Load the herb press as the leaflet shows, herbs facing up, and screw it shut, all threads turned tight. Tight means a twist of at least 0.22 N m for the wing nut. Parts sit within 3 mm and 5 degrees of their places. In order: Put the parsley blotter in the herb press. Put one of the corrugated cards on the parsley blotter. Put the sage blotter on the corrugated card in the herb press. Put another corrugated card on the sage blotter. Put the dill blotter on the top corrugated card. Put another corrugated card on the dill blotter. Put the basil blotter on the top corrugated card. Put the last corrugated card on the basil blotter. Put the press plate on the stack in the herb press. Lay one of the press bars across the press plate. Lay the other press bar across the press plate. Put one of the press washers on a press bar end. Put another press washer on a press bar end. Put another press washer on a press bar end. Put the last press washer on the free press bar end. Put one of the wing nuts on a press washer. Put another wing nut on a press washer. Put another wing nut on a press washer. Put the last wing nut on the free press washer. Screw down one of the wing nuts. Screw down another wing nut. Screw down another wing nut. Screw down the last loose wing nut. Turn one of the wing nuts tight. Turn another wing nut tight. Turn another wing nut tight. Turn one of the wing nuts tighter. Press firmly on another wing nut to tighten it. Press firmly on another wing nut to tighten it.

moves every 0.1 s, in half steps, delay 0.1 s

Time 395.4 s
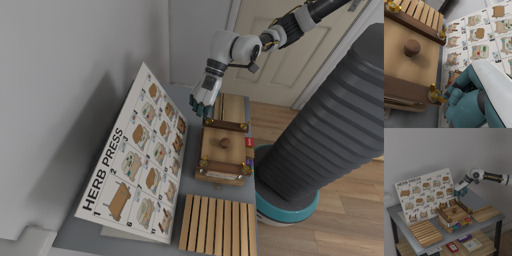C554 R522624353498600499458498409000t521544580i516553626m507544574r490541566l478539560e597583423

R521504519
R525504518
R527502518503502497500
R529502516503506497500
R528504514503506497500
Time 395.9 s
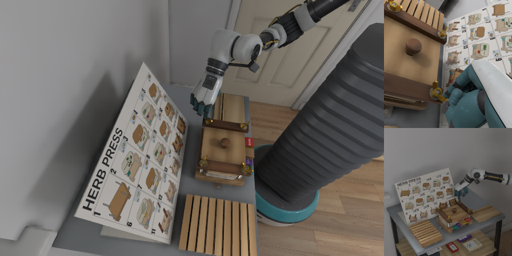C554 R523623354499600499456499410000t521544580i516556627m507544574r490541566l478539560e597583425

Ri507468485
R506494500500498500500i507467485
Ri507466484
Ri507466484
Ri507468484
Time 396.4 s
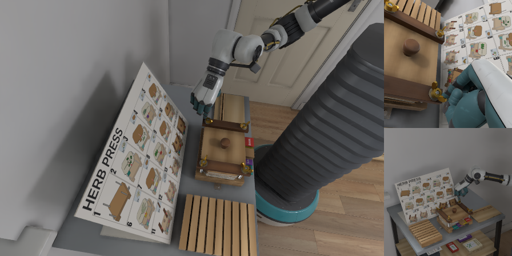C554 R523623354498600498454498411000t521544580i516555626m507544574r490541566l478539560e598584424

hold
Ri507468483
hold
R515496509503500497500i507469484
R517500512505500495500
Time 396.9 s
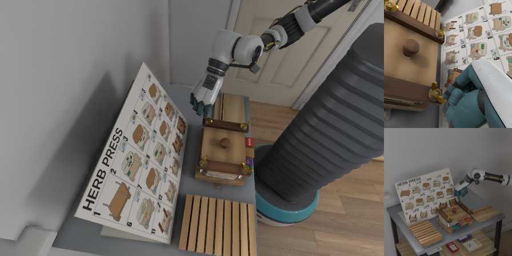C554 R522623353498600498454498411000t521544580i516553626m507544574r490541566l478539560e598584424

R522502513505500495500
R524502513503504495500
R528502512503510495500i507468484
R529502509503516497500
R531502507503518497500
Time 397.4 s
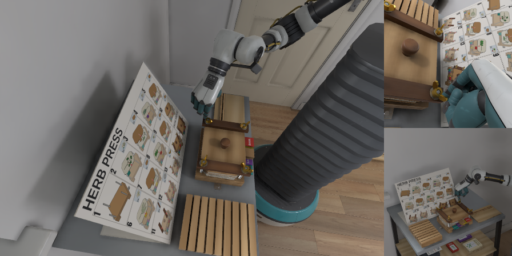C554 R523623354499600499449499414000t521544580i516557627m507544574r490541566l478539560e599584425

R530502505503514495500
hold
R504494501500496502500
hold
R509494502500496500500
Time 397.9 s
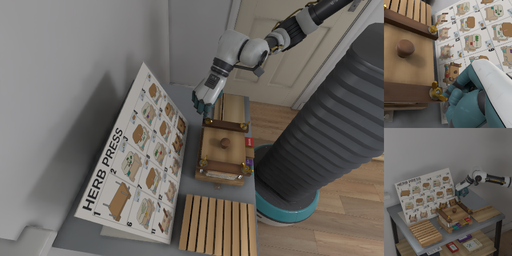C554 R523623354497600499443498418000t521544580i516555627m507544574r490541566l478539560e601586424

hold
hold
hold
R515500509503498495500
R515504513502498493500
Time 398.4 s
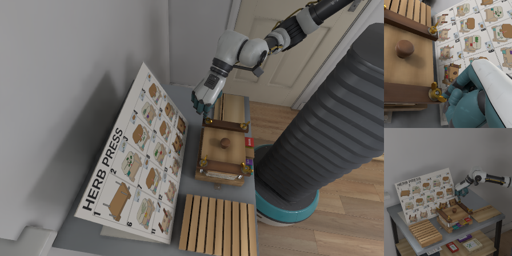C554 R523623354498600499443498418000t521544580i516555626m507544574r490541566l478539560e601585423

R515504513
hold
R517502512
hold
hold
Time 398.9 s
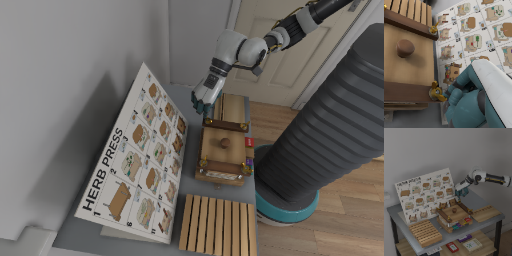C554 R523623354499600499443498418000t521544580i516556627m507544574r490541566l478539560e600585424

hold
hold
R501498498
R488494484501498498500
R488484486i507468483
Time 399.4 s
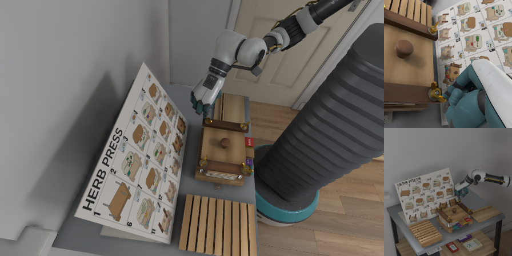C554 R522624353500600499443499418000t521544580i517550625m507544574r490541566l478539560e600585423

R499470494i506472484
R512458499502490500500i505477486
R520456499502480501500i501494496
R529464491500466502500i498510505
R539478484500454500500i497514507
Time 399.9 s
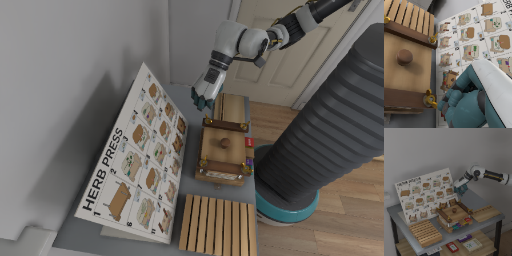C554 R523616352499600499451499413000t521542581i520533618m507544574r490541566l478539560e596583421

R547488482501446498500i498512506
R553494481502440500500
R555496480500438500500
R555496480500438500500
R555496480500440498500
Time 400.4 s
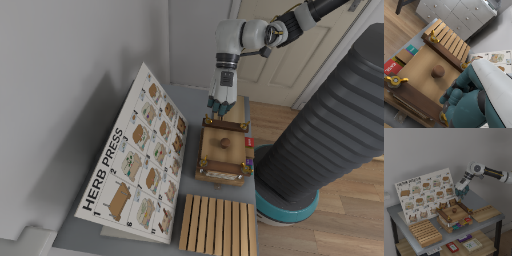C554 R536614347499600500499500400000t521544580i518546624m507544574r490541566l478539560e594582421

R555498482501440498500
R553498483502440500500
R553498481500440500500
R551502481500444500500
R546512485502450500500
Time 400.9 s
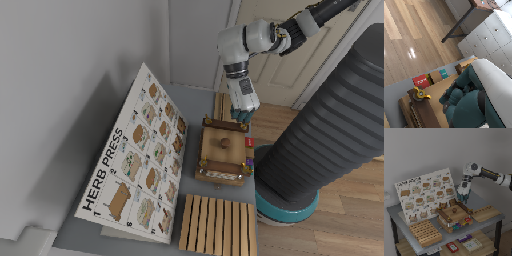C554 R549614343500600500550500413000t521544580i518546624m507544574r490541566l478539560e594584412

R536528489502462500500
R523540492500476500500
R514540497500488500500
R506530499
R502516500
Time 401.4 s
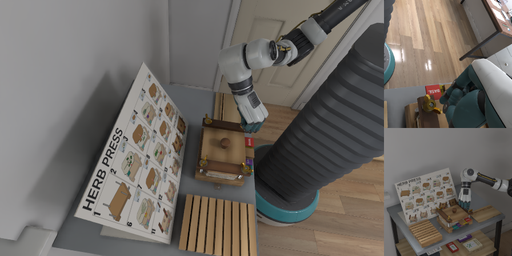C554 R555623341500600500570501428000t521544580i518546624m507544574r490541566l478539560e598587402

hold
hold
hold
R500496500500508500500
R494496501500520500500
R491498504500530500500
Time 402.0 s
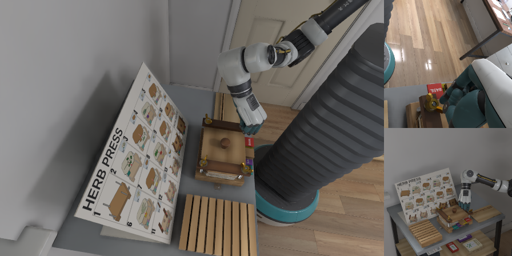C554 R555624341500600501568501427000t521544580i518546624m507544574r490541566l478539560e599587402

R491498506500536500500
R493498506500538500500
R493496506498538500500
R495496505498538500500
R494496510500538500500i499502501
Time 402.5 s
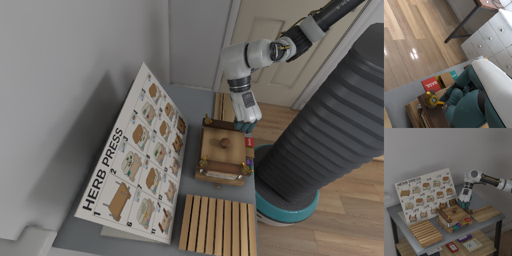C554 R553624342500600500543500410000t521544580i518546624m507544574r490541566l478539560e600588410

R495498512500538500500
R495498512500538502500
R495498512500538502500
R497500513500538502500i500498499
R498500515502538500500i500496499
